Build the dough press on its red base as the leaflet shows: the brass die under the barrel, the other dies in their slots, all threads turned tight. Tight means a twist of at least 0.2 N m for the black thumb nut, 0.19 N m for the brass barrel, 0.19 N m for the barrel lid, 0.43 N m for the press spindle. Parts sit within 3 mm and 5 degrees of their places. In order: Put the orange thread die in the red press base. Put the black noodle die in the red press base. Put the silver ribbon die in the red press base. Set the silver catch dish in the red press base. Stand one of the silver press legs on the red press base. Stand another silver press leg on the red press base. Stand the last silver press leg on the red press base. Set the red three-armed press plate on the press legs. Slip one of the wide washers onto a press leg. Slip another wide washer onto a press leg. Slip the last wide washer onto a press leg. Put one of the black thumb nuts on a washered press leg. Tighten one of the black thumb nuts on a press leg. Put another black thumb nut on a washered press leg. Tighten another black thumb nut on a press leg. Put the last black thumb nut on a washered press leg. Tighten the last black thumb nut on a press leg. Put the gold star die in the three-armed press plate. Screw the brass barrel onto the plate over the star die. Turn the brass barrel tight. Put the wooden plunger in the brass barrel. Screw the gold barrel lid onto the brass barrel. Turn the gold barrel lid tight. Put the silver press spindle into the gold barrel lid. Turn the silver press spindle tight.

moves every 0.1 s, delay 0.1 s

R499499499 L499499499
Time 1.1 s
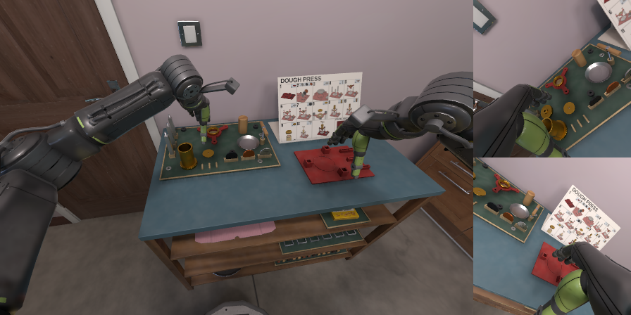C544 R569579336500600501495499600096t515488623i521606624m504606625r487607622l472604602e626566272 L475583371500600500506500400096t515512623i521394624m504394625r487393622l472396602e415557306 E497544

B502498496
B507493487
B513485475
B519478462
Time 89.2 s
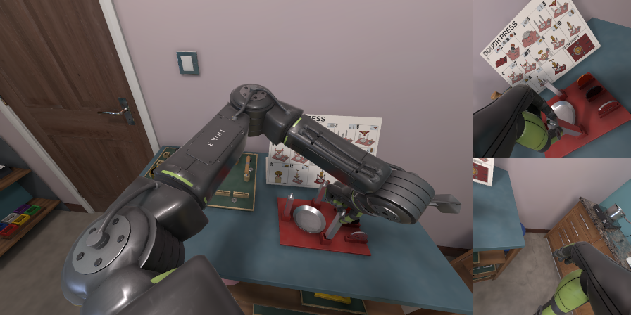C538 R625581236500600500578499563096t515488623i521606624m504606625r487607622l472604602e607568153 L570604323500600500488500401004t516469624i516444626m507455563r490458556l478458551e507540343 E551538

hold
hold
hold
L497499502
hold
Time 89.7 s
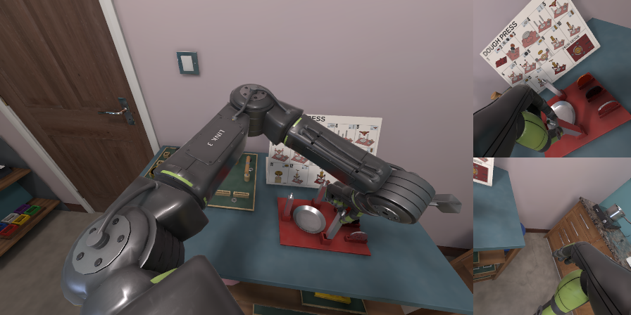C538 R625581236500600500578499563096t515488623i521606624m504606625r487607622l472604602e607568153 L570604324500600500488500401004t516469624i516444626m507455563r490458556l478458551e507540344 E551538

hold
hold
L499500502499499500500
L499501503
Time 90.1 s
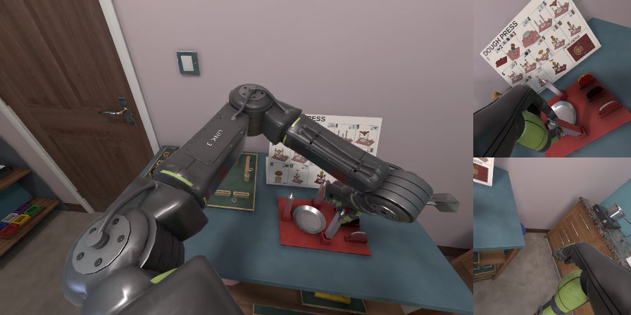C538 R625581236500600500578499563096t515488623i521606624m504606625r487607622l472604602e607568153 L570604324500600500488500401004t516469624i516444626m507455563r490458556l478458551e507540344 E551538

L499502503499499500500
L498503501
L498506500
L499509500
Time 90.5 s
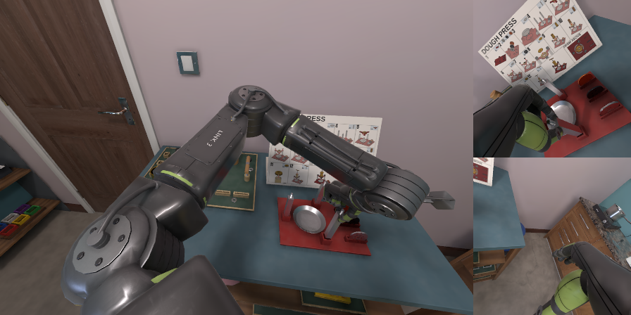C538 R625581236500600500578499563096t515488623i521606624m504606625r487607622l472604602e607568153 L570606325500600499489499401004t516469624i516444626m507455563r490458556l478458551e506541344 E551538

L499510500
L498510500
L498511500
L498510500
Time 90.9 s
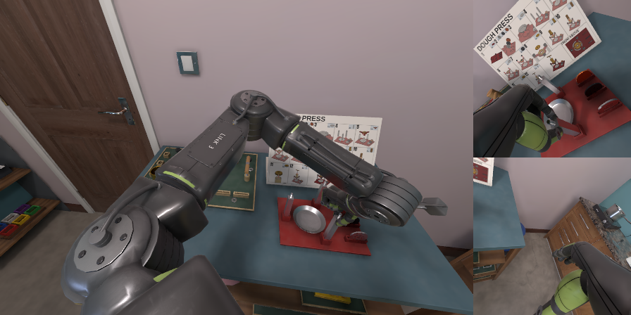C538 R625581236500600500578499563096t515488623i521606624m504606625r487607622l472604602e607568153 L570610325500600499489499401004t516469624i516444626m507455563r490458556l478458551e507544344 E551538

L499505500
hold
hold
hold
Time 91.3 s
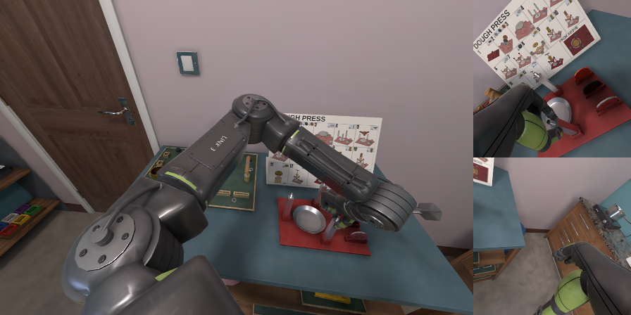C538 R625581236500600500578499563096t515488623i521606624m504606625r487607622l472604602e607568153 L570613325500600499489499401004t516469624i516444626m507455563r490458556l478458551e508546344 E551538

Lt502485496i502514495
Lt500501500i500501500
Lt500502500i500498500
L498498500t500504500i500496500
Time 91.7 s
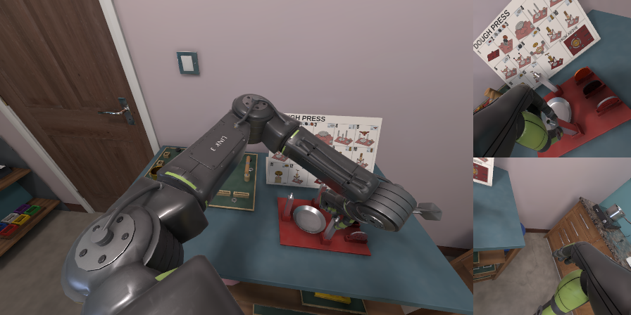C538 R625581236500600500578499563096t515488623i521606624m504606625r487607622l472604602e607568153 L570613325500600499489499401006t515470624i516443626m507455563r490458556l478458551e508546344 E551538

L498488500t500508500i499488499m500500502r500501502l500501501
L499476500t500508500i499488499m500501505r500501504l500501504e497486499
L499473500t500502500i499492499m500501504l500501503e497483498
L499476500t500498500i500498500m500501506r500501506l501501505
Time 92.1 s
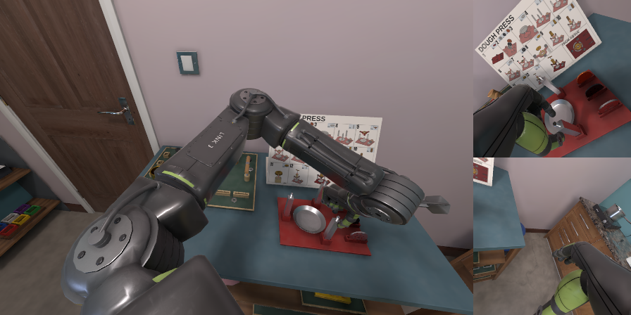C538 R625581236500600500578499563096t515488623i521606624m504606625r487607622l472604602e607568153 L570607325500600499489499401019t515478624i515432625m507456566r490459559l478460554e507542344 E551538

L499485500i500501500m500500505l500500503
Lt500498500m499500505r500501505l500500503
L498499501r500500502l500500502
Lm500500502r500500502
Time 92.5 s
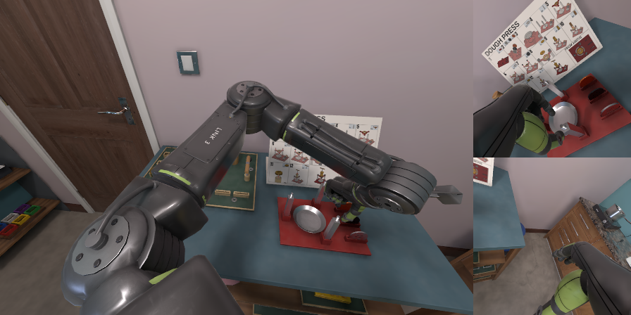C538 R625580236500600500578499563096t515488623i521606624m504606625r487607622l472604602e607568153 L570601325500600499489499401016t515475624i515431625m506457572r490460565l478460558e506539344 E551538

hold
Lt500504501i500495501m500500505
L499499500t499515502i502483502m499495523l501501501
Lt500528501i505473501m497473544
Lt500530498i505470498m498445544
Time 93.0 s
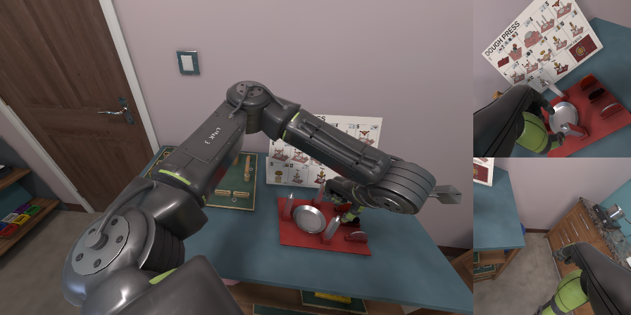C538 R625580236500600500578499563096t515488623i521606624m504606625r487607622l472604602e607568153 L570601325500600499489499401024t515480625i515424627m506457581r490460566l478460559e506539344 E551538

Lt500523496i506480497m499449527
Lt500512497m503466506
Lm503484500
Li501499500
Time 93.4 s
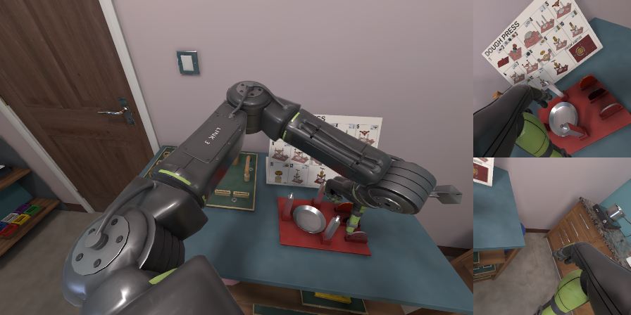C538 R625581236500600500578499563096t515488623i521606624m504606625r487607622l472604602e607568153 L570601325500600499489499401096t515511623i522395625m504402626r490460566l479461560e506539344 E551538

hold
L497498501t500490502i501505501m500506500
L490493508i501511501m500512500
L482487516500501500500t500492501
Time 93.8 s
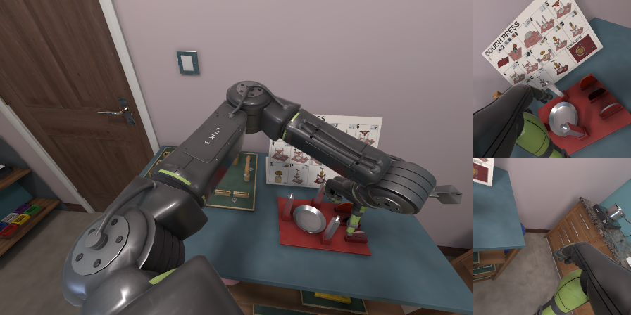C538 R625581236500600500578499563096t515488623i521606624m504606625r487607622l472604602e607568153 L569601325500600499489499401096t515510624i523397625m507395626r490460566l479461560e505539344 E551538

L472487525500504500500t500496500i500503499m500504500
L464490532500506500500t500497500i500500499m500502500
L460494535500507500500t500494501i500501500m500504500r500500499l500500499e443500515
L460496535500507499500t500501500i500499500m500500499r500500499l500499500e440502511
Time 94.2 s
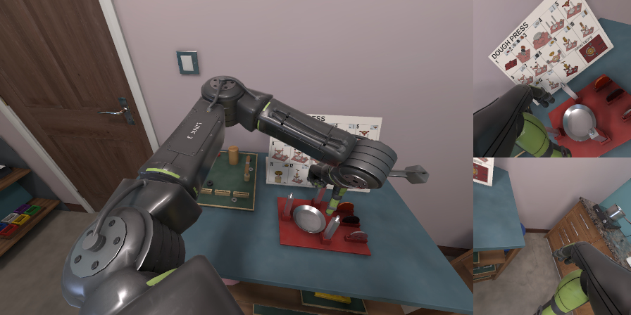C538 R625581236500600500578499563096t515488623i521606624m504606625r487607622l472604602e607568153 L558597335499600499484499401081t515501625i524405626m507405626r490460566l479461560e489538350 E551538

L460497535500507500500t500492501i500504501m500504500l500500499
L460498535501508500500t500503499i500499500m500499500r500500501l500500501
L461499535501508500500t500496500i500503500m500503500r500500499l500500499
L461499535500508500500t500504499i500499499m500498500r500500501l500500501
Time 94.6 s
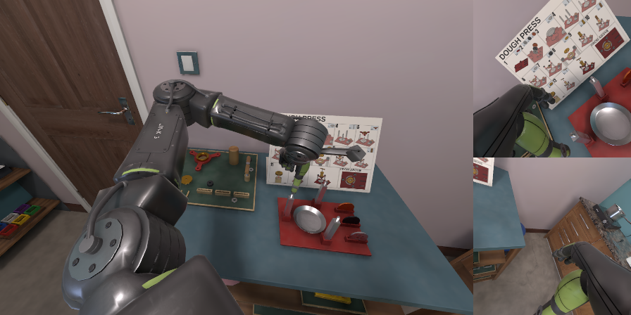C538 R625581236500600500578499563096t515488623i521606624m504606625r487607622l472604602e607568153 L541596351500600499473499404073t515496625i524407626m506408625r490460566l479461559e462541353 E551538

L461500535500508500500m500498500
L460500535501509500500r500500501
L460501535501509500500
L461502535501509500500
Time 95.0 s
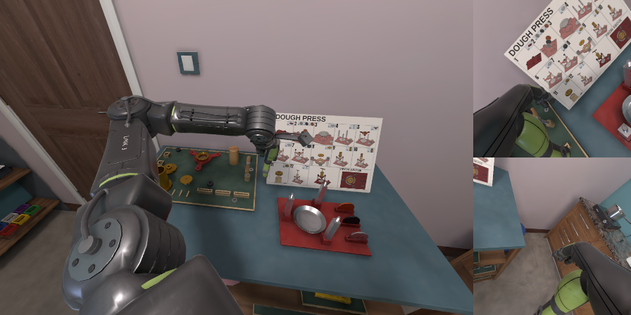C538 R625581236500600500578499563096t515488623i521606624m504606625r487607622l472604602e607568153 L525596366500600499460499408078t515500625i524407625m506407625r490460567l478461560e437550348 E551538

L461502534500509500500
L461503534500509500500
L461504534501509500500
L461505534501509500500e481512483
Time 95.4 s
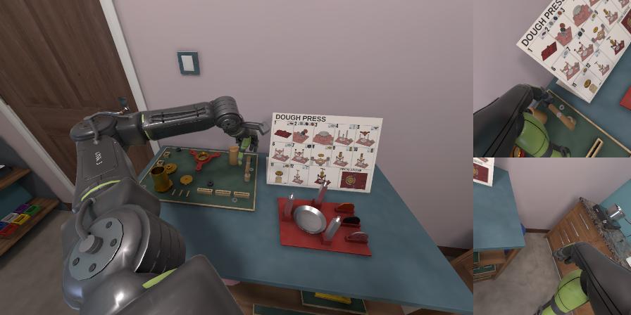C538 R625581236501600500578499563096t515488623i521606624m504606625r487607622l472604602e608568153 L508598382500600499448499414078t515500624i524406625m506406625r490460567l478461560e422557339 E551538

L461505534501509500500e487512487
L462506534501509500500
L462508534501508501500
L461511534500508501500
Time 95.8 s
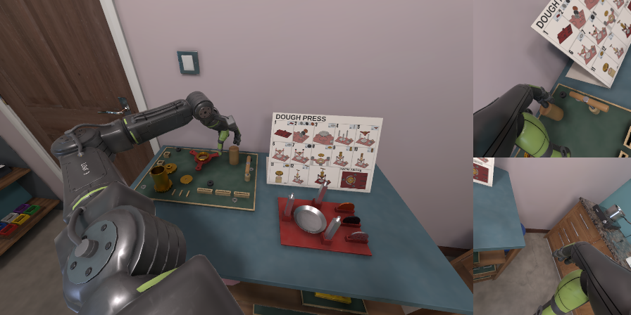C538 R626580236501600500578499563096t515488623i521606624m504606625r487607622l472604602e608568153 L491601397501600499437500422078t515500624i524406625m506406625r490460567l478461560e415561333 E551538

L463512533501508500500
L463514532501508500500
L464518531501508501500
L466522530501508501500
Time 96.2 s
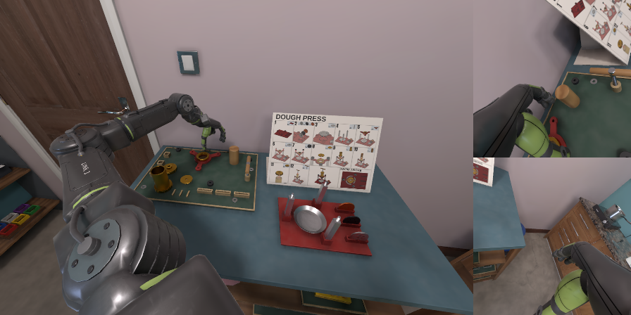C538 R626580236501600500578499563096t515488623i521606624m504606625r487607622l472604602e608568153 L474607412501600499428500431078t515500624i524406625m506406625r490460567l478461560e416560334 E551538

L471528527500507500500
L475533522500506500500
L483531514501504500500
L492524506
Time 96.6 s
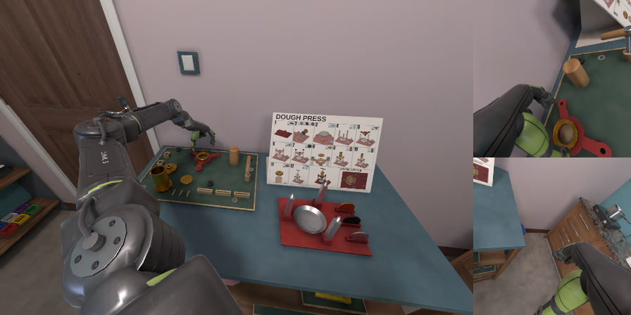C538 R626580236501600500578499563096t515488623i521606624m504606625r487607622l472604602e608568153 L461619424500600498421499439078t515500624i524406625m506406625r490460567l478461560e424557341 E551538

L497513501
L499502499501500500500
L500498499
hold
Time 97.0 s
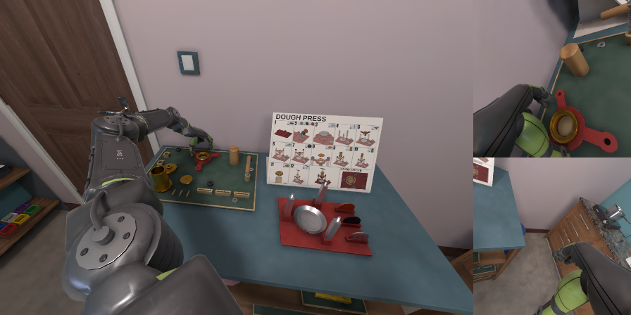C538 R626580236501600500578499563096t515488623i521606624m504606625r487607622l472604602e608568152 L459627426500600500420500440078t515500624i524406625m506406625r490460567l478461560e428558343 E551538

hold
L500499498
hold
L500502499t500495500i500506500m500505500
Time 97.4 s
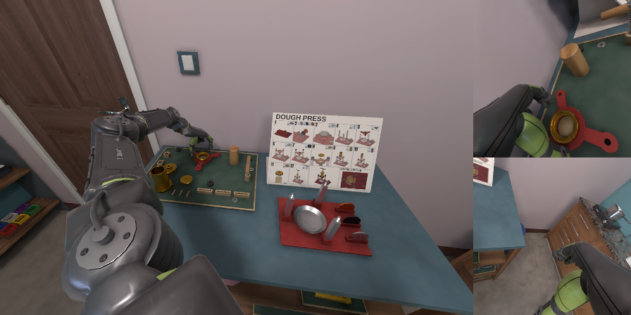C538 R626580236501600500578499563096t515488623i521606624m504606625r487607622l472604602e608568153 L459627426500600500420500440078t515500624i524406625m506406625r490460567l478461560e428558343 E551538

L499509499
L498515498t500495500i500506500m500505500
L499516498t500495500i500506500m500505500
L500511499i500506500m500505500
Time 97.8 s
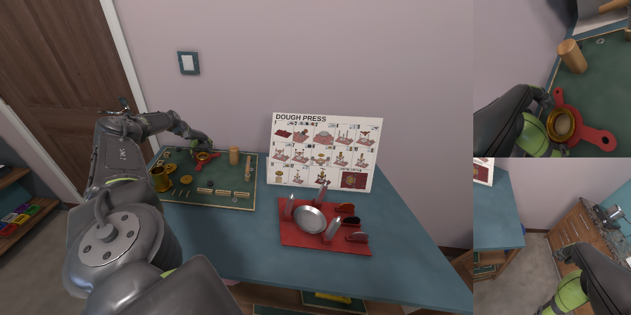C538 R626580236501600500578499563096t515488623i521606624m504606625r487607622l472604602e608568153 L458631426500600500420500440069t515495624i524412625m506411625r490460567l478461560e430558344 E551538

L500504499t500496500i500506500m500505500
Lt500496500i500499500m500505500
L499500498500500501500t500496500i500499500m500505500
Lt500496500m500505500
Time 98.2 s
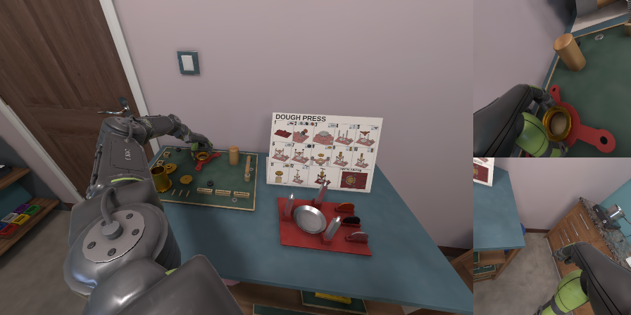C538 R625581236501600500578499563096t515488623i521606624m504606625r487607622l472604602e608568153 L458634427501600500420501440059t515491624i524417625m506416625r490460567l478461560e431559345 E551538

Lt499500500i500501500m500500501
Lt500490499i499506500m500505499r500500498l501500499
Lt501478497i499511499m499510498r500500497l501500497
Lt502471495i499515499m499515497
Lr500500497l501500497
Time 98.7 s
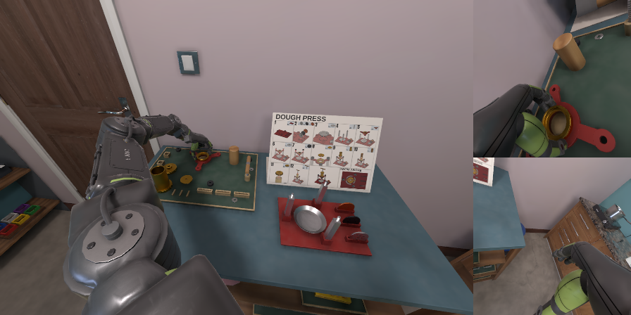C538 R625580236501600500578499563096t515488623i521606624m504606625r487607622l472604602e608568153 L459634427500600500420500440055t514488624i524417625m506418625r490460564l479461558e431559345 E551538

Lt503471494i499517498m500516496r500500497l501500497
Lm500516497r500500497
Lr500500497l500500498
L500493498t503471494i498516498r500500497l500500498
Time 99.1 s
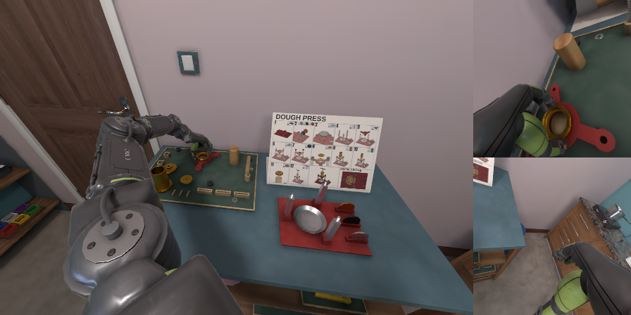C538 R625580236501600500578499563096t515488623i521606624m504606625r487607622l472604602e608568153 L459634427500600500420501440054t514487624i524418625m506418625r490460561l479461555e431559345 E551538

L500480497
L506464494500499500500r500499498l500499498
L514452488500497500500
L523451481500496500500
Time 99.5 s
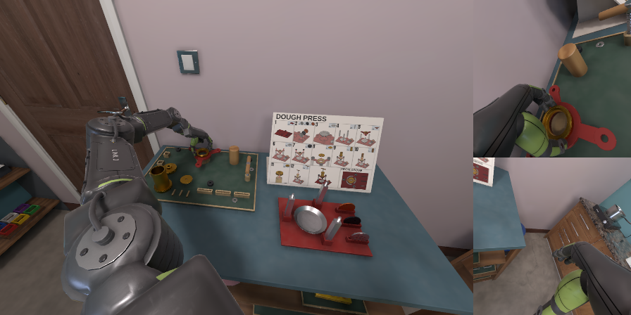C538 R626580236501600500578500563096t515488623i521606624m504606625r487607622l472604602e608568152 L460624424500600500421499439054t515487624i524418625m506419625r490460558l479460552e426558341 E551538

L529458475501495500500t502470494r499499499l500499499
L534466472501495500500
L537470470500495500500
L538474469500494500500r500499499l500499499
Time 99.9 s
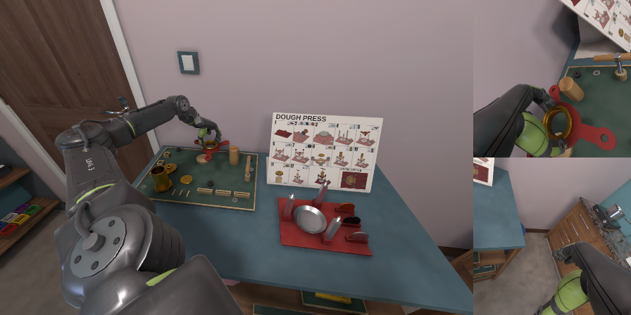C538 R626580236501600500578499563096t515488623i521606624m504606625r487607622l472604602e608568152 L474608414499600501425500434054t515487624i524418625m506419625r490459557l478459551e417559335 E551538

L539478467500494500500
L540480466500494500500
L541482466499494500500
L541484466499494500500
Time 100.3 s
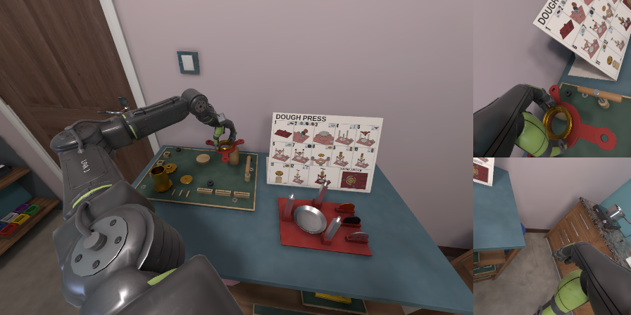C538 R626580236501600500578499563096t515488623i521606624m504606625r487607622l472604602e608568153 L491599400498600501432500427054t515487624i524418625m506419625r490458556l478458551e416559334 E551538

L541485466500494500500
L541486465500493500500
L541488465500493500500
L541489466500494500500
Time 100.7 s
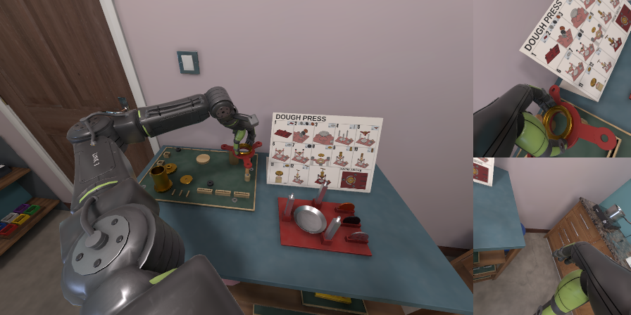C538 R625580236501600500578499563096t515488623i521606624m504606625r487607622l472604602e608568153 L509594386498600501439499420054t515487624i524418625m506419625r490458556l478458551e422556339 E551538

L542489465500494500500
L542490465500494500500e538486519
L541492465500494500500e543485518
L541492465500494500500e547484516
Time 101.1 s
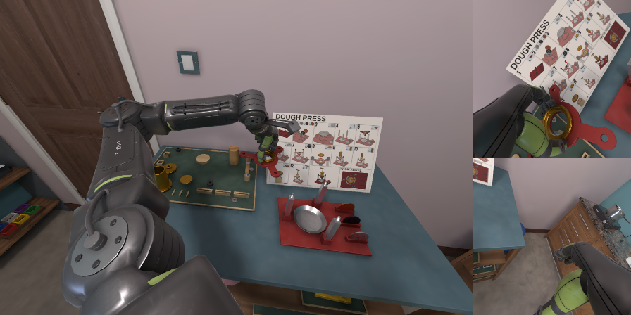C538 R625580236501600500578500563096t515488623i521606624m504606625r487607622l472604602e607568153 L527591371497600501447500415054t515487624i524418625m506419625r490458556l478458551e436551347 E551538

L541495465500494500500e551484513
L541496465500494500500
L541499464500495500500
L541503465500495500500e559490501
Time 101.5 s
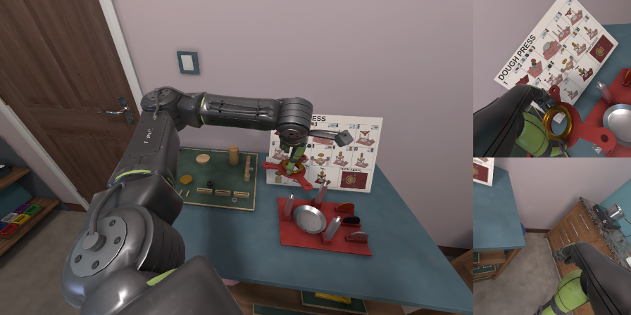C538 R625580236501600500578499563096t515488623i521606624m504606625r487607622l472604602e607568153 L545590356497600501455500411054t515487624i524418625m506419625r490458556l478458551e458545353 E551538

L540509467500495500500e558489496
L532513473500496500500e546495495
L519517482e530504496
L508515491e516507498
